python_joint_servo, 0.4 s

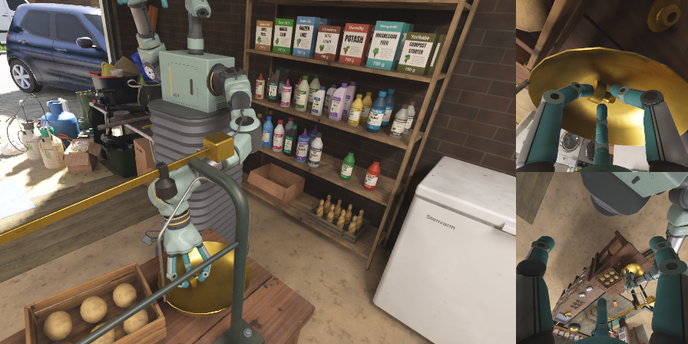R joints 159 -3 -108 52 -89 156 84, 311 39 691, 0 0 -100, 0 100 0, 142, tips 0 -82 147, 71 41 147, -71 41 147. L joints 74 46 -88 56 -139 92 -135, 589 512 77, 4 29 -96, -51 -82 -27, 29, tips 0 23 146, 20 -11 145, -20 -11 146. Torso joints 402. Camera 949 890 656, -76 -45 -46, -54 84 8
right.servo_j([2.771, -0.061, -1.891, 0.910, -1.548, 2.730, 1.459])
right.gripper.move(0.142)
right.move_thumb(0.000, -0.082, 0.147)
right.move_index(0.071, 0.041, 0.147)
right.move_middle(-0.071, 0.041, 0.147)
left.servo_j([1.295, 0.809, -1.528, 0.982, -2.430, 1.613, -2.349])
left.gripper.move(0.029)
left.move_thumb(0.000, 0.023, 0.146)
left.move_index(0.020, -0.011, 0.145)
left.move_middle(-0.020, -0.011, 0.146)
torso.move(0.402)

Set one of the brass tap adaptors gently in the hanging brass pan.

left.servo_j([1.294, 0.809, -1.527, 0.982, -2.430, 1.612, -2.349])
left.gripper.move(0.032)
left.move_thumb(0.000, 0.025, 0.146)
left.move_index(0.022, -0.012, 0.145)
left.move_middle(-0.021, -0.013, 0.146)
